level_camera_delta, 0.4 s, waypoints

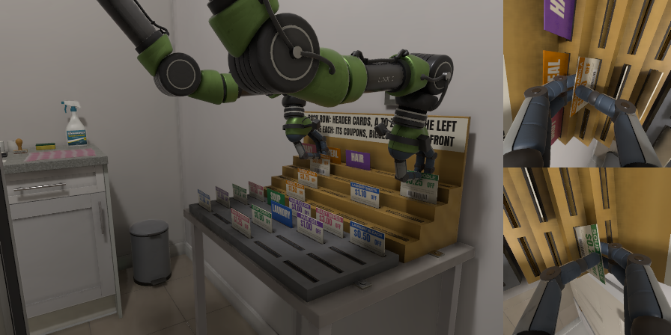R 360 178 728, 38 84 40, 78 -52 35, 0, tips 0 9 135, 12 20 147, -12 20 146. L 196 177 1005, 53 83 15, -68 52 -51, 0, tips 0 -7 135, 12 -18 147, -12 -18 147. Base. Camera 305, 0 20 98, 100 1 0

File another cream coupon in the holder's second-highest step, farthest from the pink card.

R501514500500500500501t500502499i500496499m500496498 L500513501500500500500t500499500i500504499m500503499 B500500500
